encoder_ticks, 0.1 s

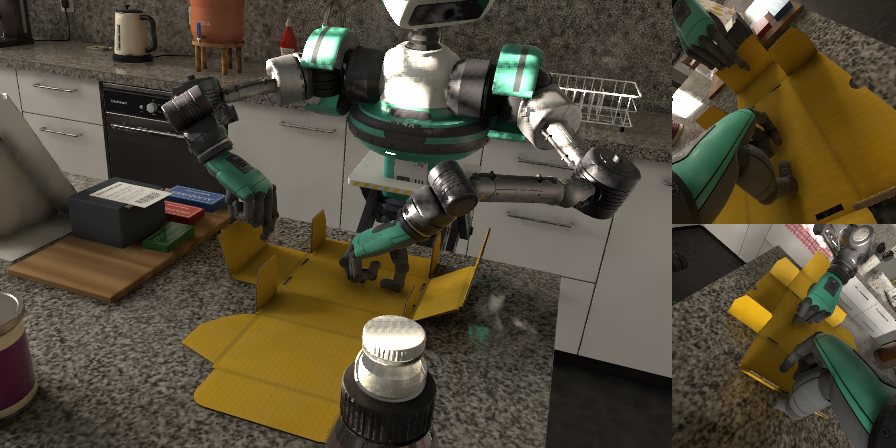R joints 80 47 -63 87 107 -80 -55, 523 -150 53, 0 0 -100, -2 100 0, 16, tips 15 25 124, 15 69 126, 6 43 75, -10 40 66, -22 39 60. L joints 74 38 -65 88 97 -71 -47, 523 67 -5, 2 0 -100, -2 100 0, 12, tips 17 -29 103, 18 -67 104, 6 -44 70, -10 -41 62, -22 -40 56. Torso joints 228. Base. Camera 1342 289 474, -86 -31 -40, -36 93 5
2953,2583,1329,3036,3261,1134,1424,16,15,25,124,15,69,126,6,43,75,-10,40,66,-22,39,60,2889,2483,1304,3050,3146,1245,1508,12,17,-29,103,18,-67,104,6,-44,70,-10,-41,62,-22,-40,56,228,0,0,2048

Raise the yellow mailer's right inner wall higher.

2956,2574,1327,3030,3259,1132,1426,14,15,24,124,15,63,125,6,43,75,-10,40,66,-21,39,60,2880,2481,1295,3041,3141,1246,1498,16,17,-25,106,17,-69,107,6,-44,72,-10,-41,64,-21,-40,58,227,0,0,2048
